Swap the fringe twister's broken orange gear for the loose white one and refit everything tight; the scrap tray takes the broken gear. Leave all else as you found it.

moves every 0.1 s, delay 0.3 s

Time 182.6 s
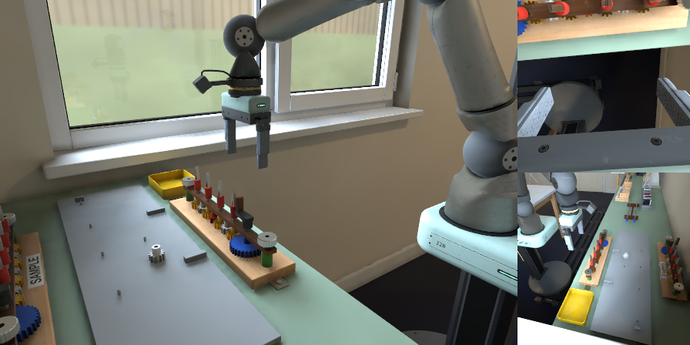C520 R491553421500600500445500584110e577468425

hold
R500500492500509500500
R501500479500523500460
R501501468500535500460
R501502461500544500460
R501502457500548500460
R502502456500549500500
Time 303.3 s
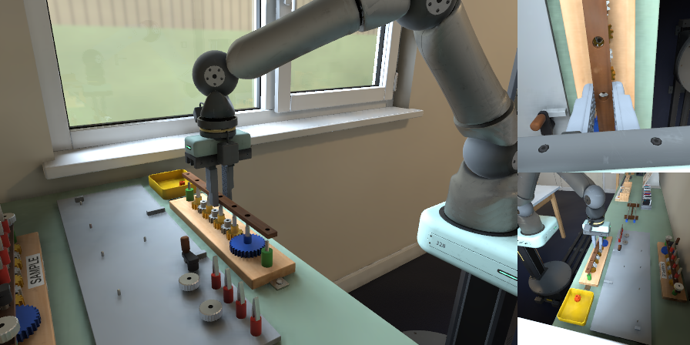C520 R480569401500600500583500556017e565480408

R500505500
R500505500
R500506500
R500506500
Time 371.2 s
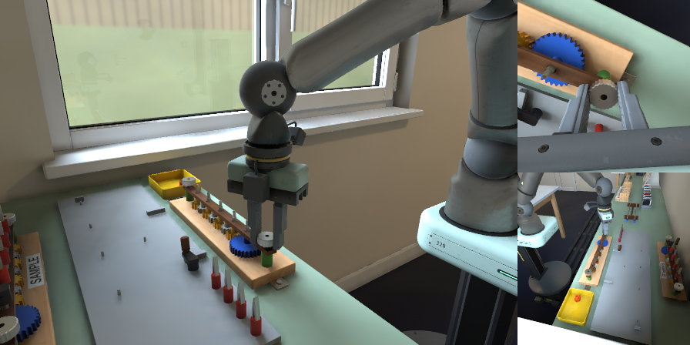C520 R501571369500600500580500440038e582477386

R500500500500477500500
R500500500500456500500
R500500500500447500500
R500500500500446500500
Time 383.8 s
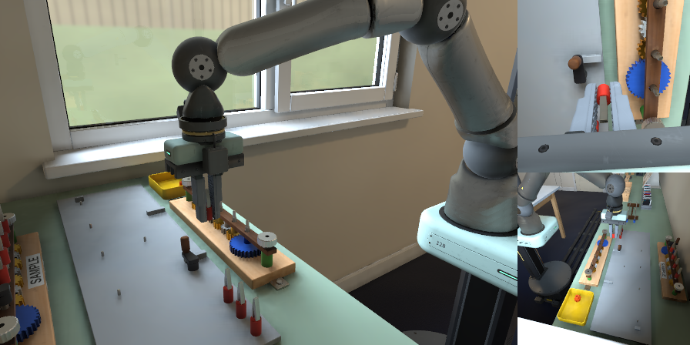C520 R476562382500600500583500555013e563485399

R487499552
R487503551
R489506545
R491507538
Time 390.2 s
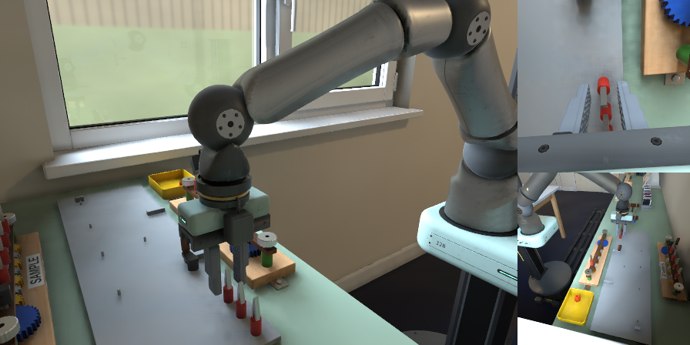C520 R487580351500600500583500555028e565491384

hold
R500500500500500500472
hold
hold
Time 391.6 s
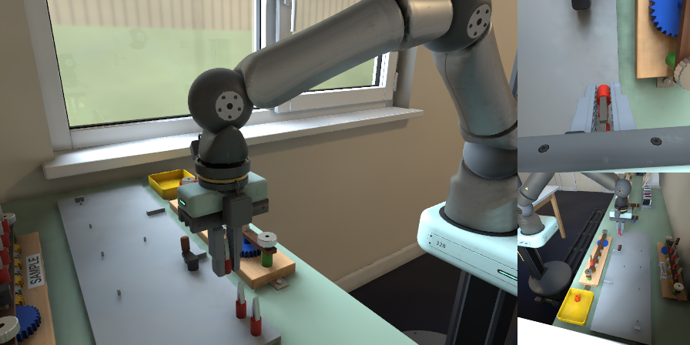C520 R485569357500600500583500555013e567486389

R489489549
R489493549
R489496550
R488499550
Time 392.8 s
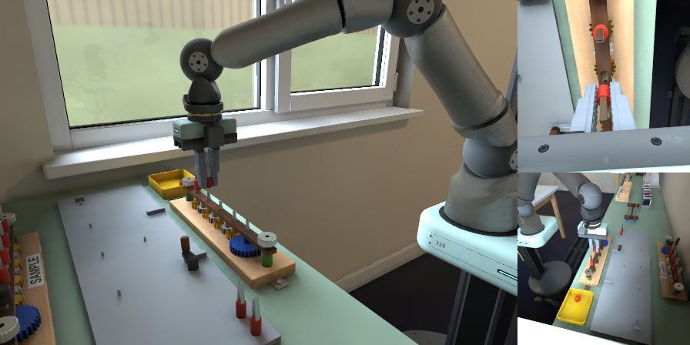C520 R473565411500600500583500555013e560483411

hold
R500503500
R500506500
R500507500
R500506500
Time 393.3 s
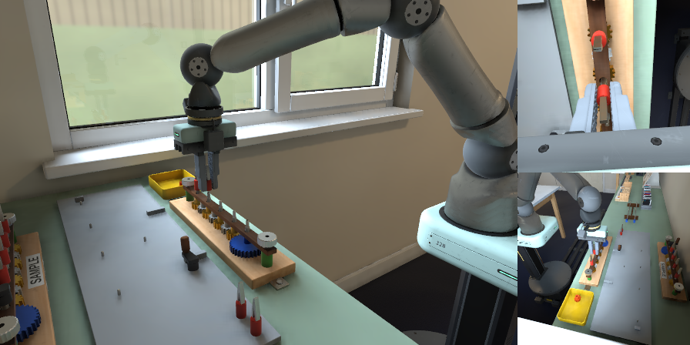C520 R473565412500600500583500555013e560483411

R500506500
R500507500
R500507500
R500508500
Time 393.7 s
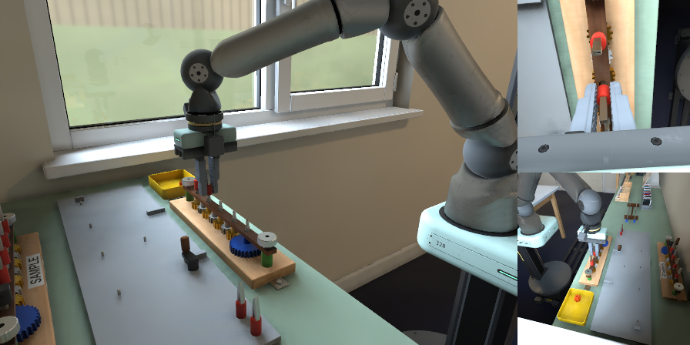C520 R473568412500600500583500555013e559484411

R500511500
R500513500
R500514500
hold
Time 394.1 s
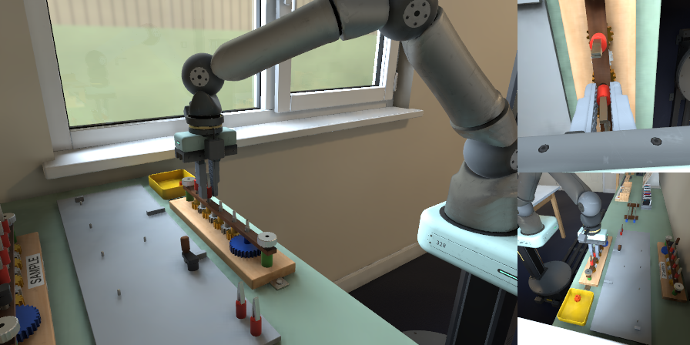C520 R472569412499600500583501555013e559484411

hold
R500508500
R500504500
R500500500
R500497500
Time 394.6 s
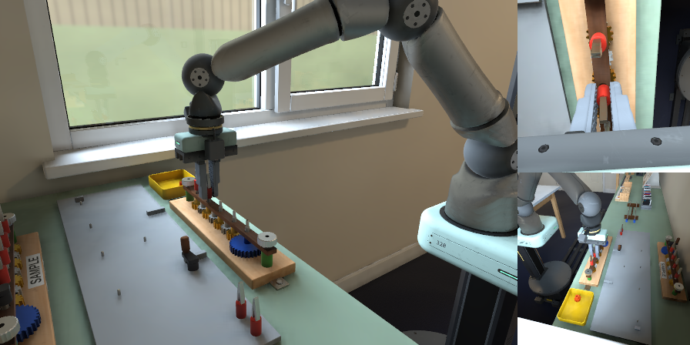C520 R473570412500600500583500555013e559484411

hold
hold
R500499500500500500515
R500500500
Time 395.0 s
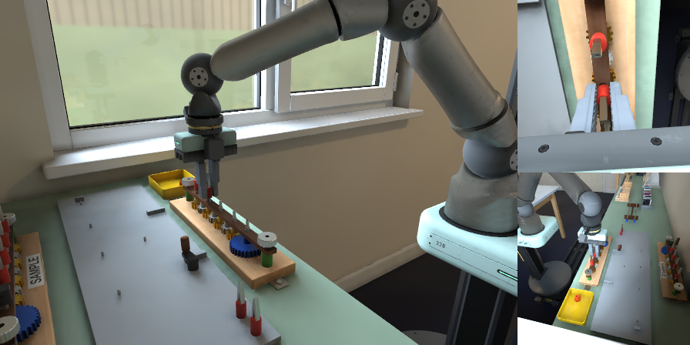C520 R473569412500600500583500555013e559484411

hold
hold
hold
R500486500
R500472500
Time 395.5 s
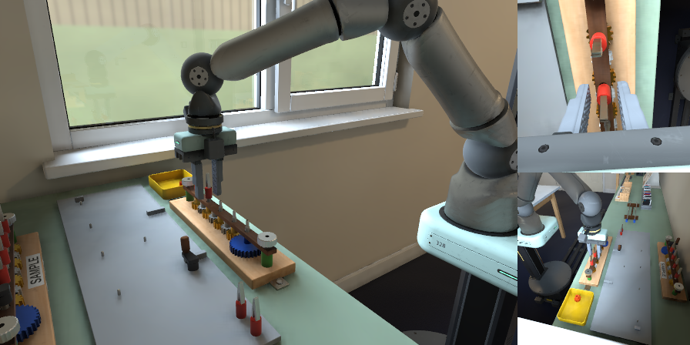C520 R473569412500600500583500555028e559484411

R501468498
R502474493
R505481478
R510489464
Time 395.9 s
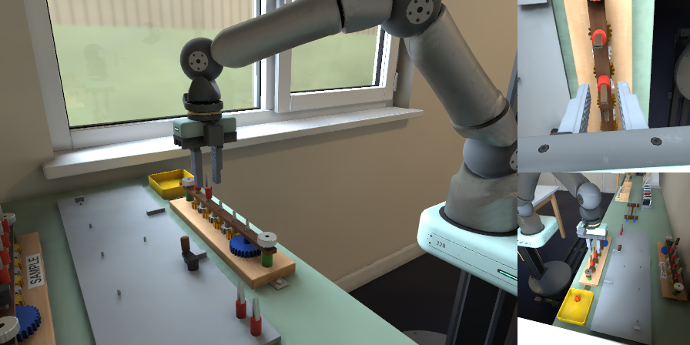C520 R473560412500600500583500555028e561482411

R512497454
R513502451
R514506450
R514508450
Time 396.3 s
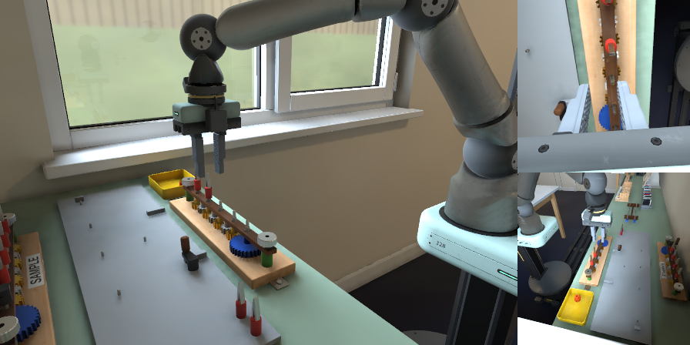C520 R476554398500600500583500555028e565480406

R513510451
R513512452
R513514452
R513515452
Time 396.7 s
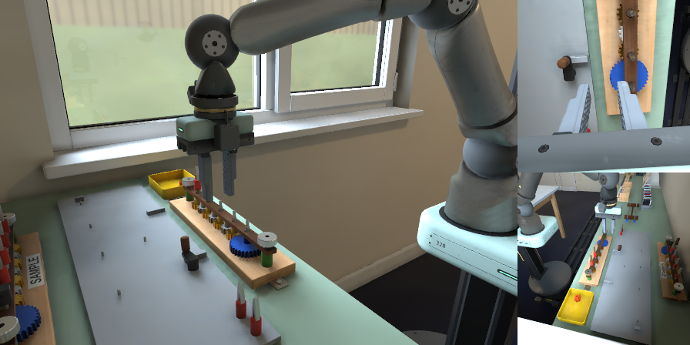C520 R483558376500600500583500555028e568480398

R512515454
R511514459
R509512466
R507510475
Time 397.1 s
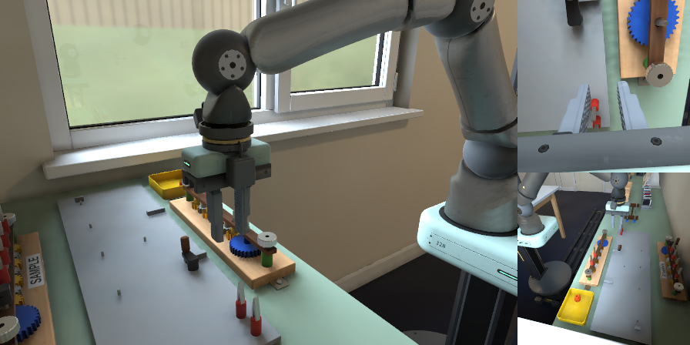C520 R489564355500600500583500555028e570484389

R503506486
hold
hold
hold
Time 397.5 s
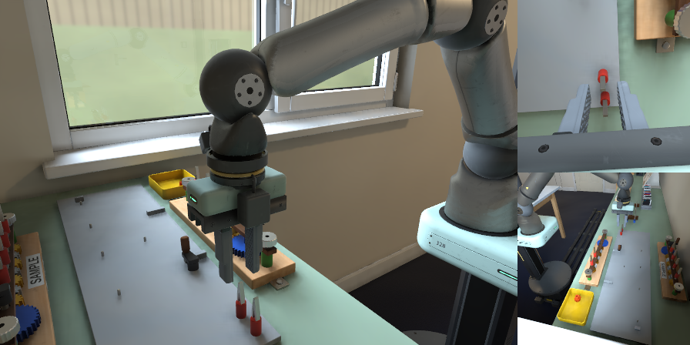C520 R492568343500600500583500555028e570488383

R501510500
R501521501
R500526500
R500525500
R500522500
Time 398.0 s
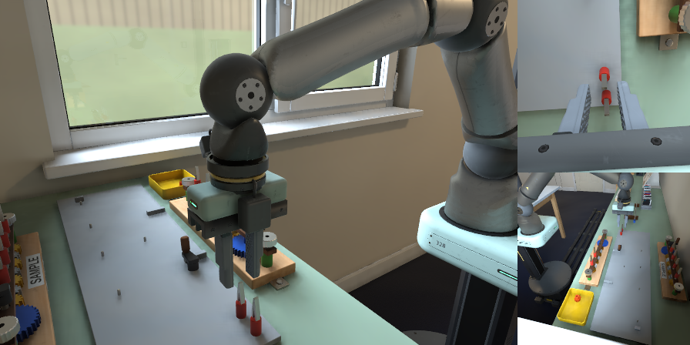C520 R492571343500600500583500555028e569489383

R500515500
R500508501
hold
hold
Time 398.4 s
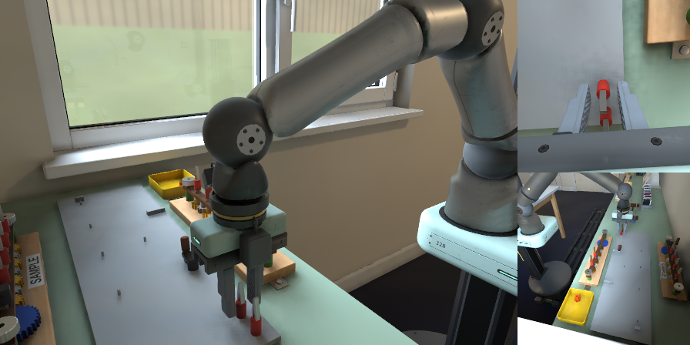C520 R492581343500600500583500555028e568491381

R500499500500500500472
hold
R500500500
hold
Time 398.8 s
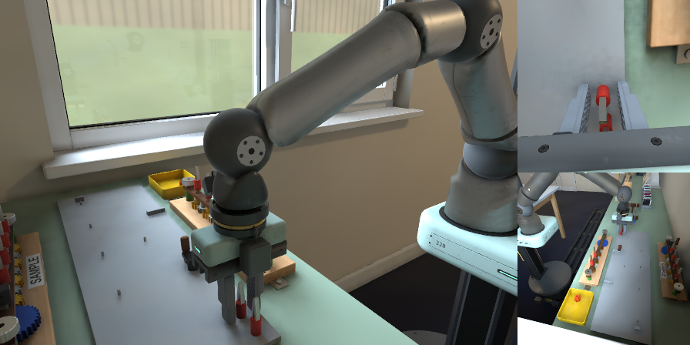C520 R492583343500600500583500555028e568492381

hold
hold
R499487501
R499473504
R497465514
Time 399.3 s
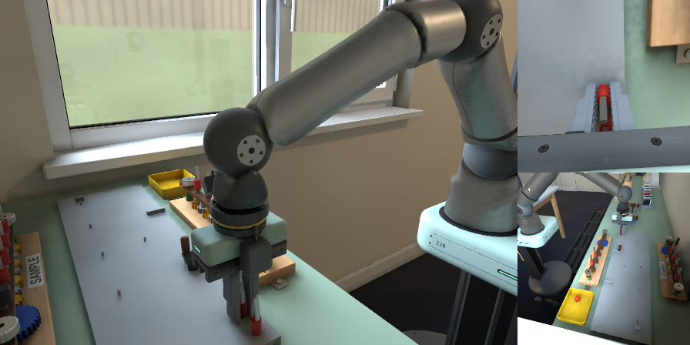C520 R492583343500600500583500555013e568492381

R495466525
R493471535
R492477542
R491483546
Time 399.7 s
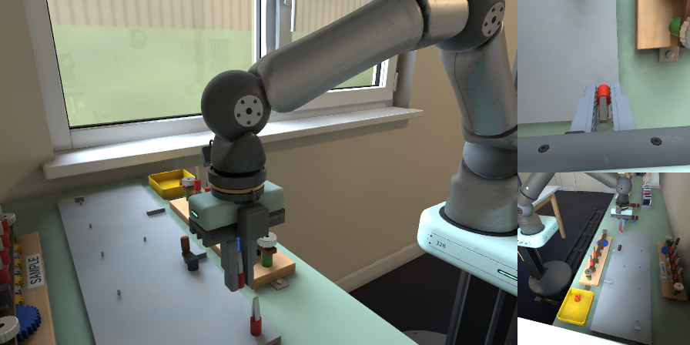C520 R490569350500600500583500555013e570486386

R491488547
R490493548
R490495549
R490498548
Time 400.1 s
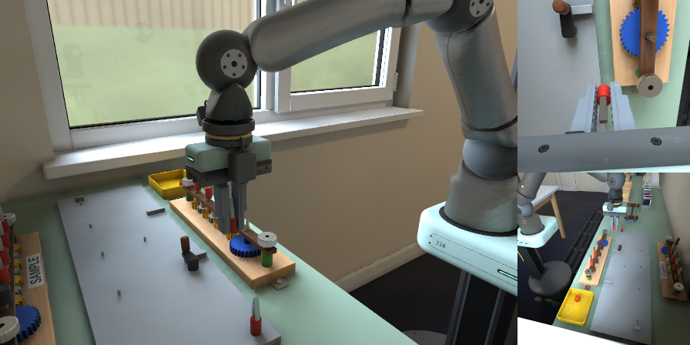C520 R487561369500600500583500555013e570480395

R491502546
R492506541
R493508533
R495511522
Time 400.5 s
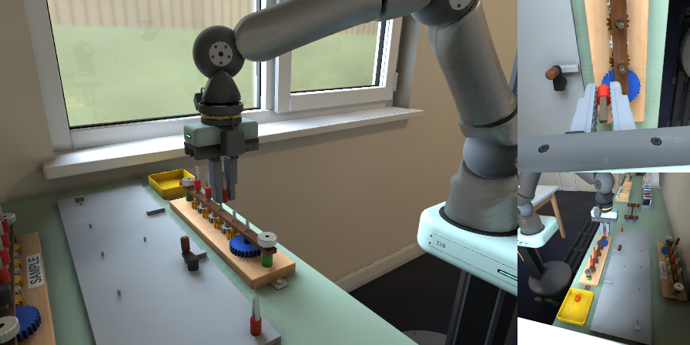C520 R482560390500600500583500555013e568478404

R498512512
R499508505
hold
hold
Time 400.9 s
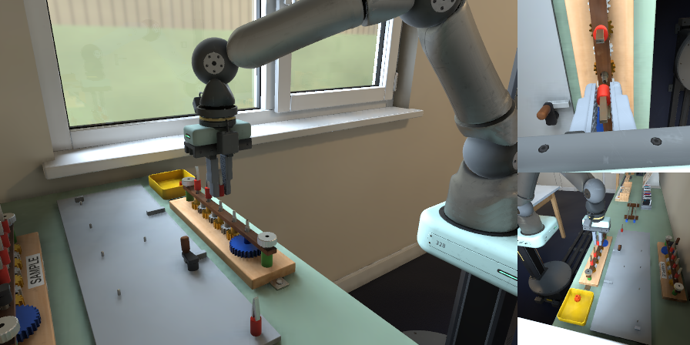C520 R480565401500600500583500555013e566479407

hold
R500503499
R500506499
R500507499
R500506499
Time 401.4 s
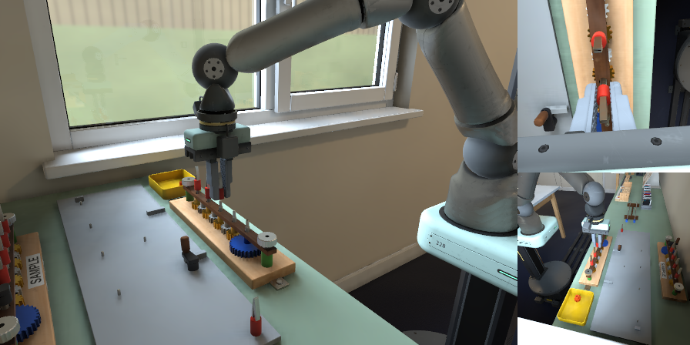C520 R480566401500600500583500555013e565479407

R500506500
R501507500
R501507500
R500507500
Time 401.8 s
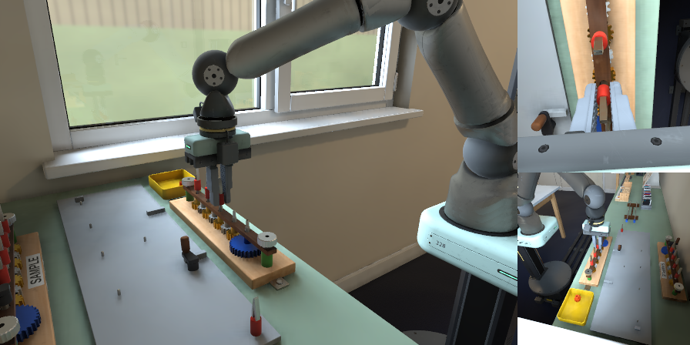C520 R480569401500600500583500555013e565480407

R500510500
R500512500
R500512500
hold
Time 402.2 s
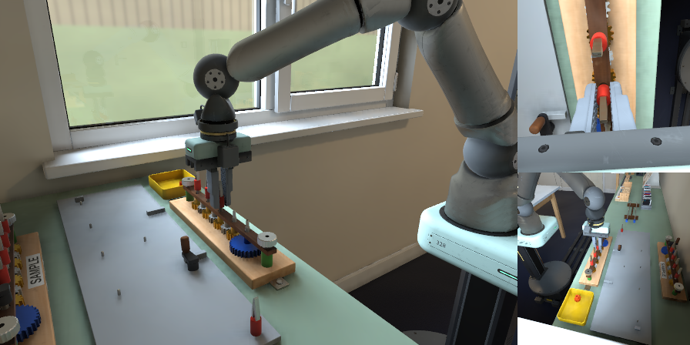C520 R480570401499600500583501555013e565480407

hold
R501508500
R501503500
R501500500
R500497500
R500496500
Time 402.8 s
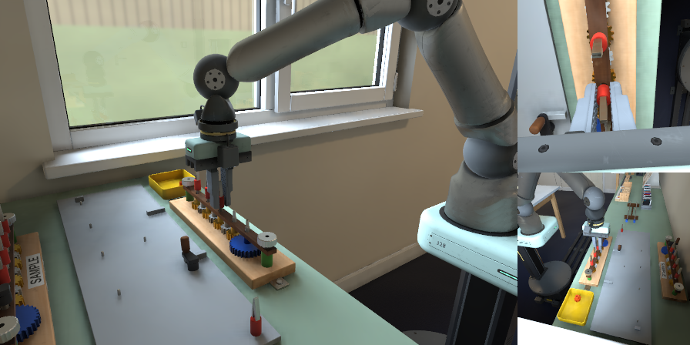C520 R480570401500600500583500555013e565480407

hold
hold
R500498500500500500515
R500499500
R500501500
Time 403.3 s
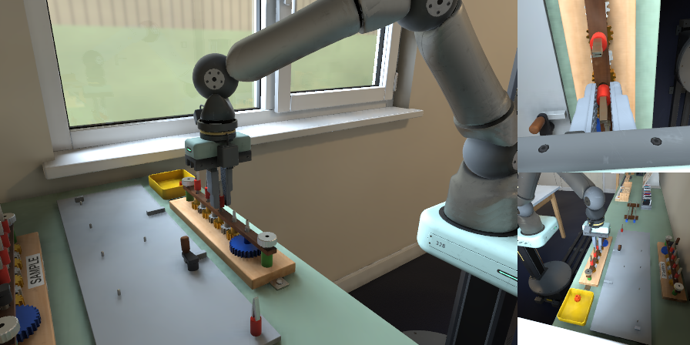C520 R480569401500600500583500555013e565480407

hold
hold
hold
R500487500
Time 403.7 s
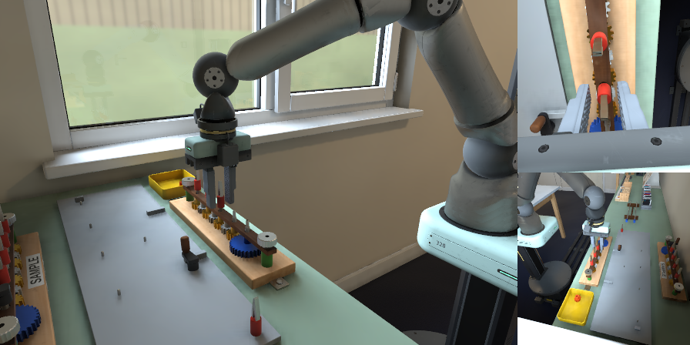C520 R480569401500600500583500555028e565480407

R501473500
R501468498
R501473494
R504481481
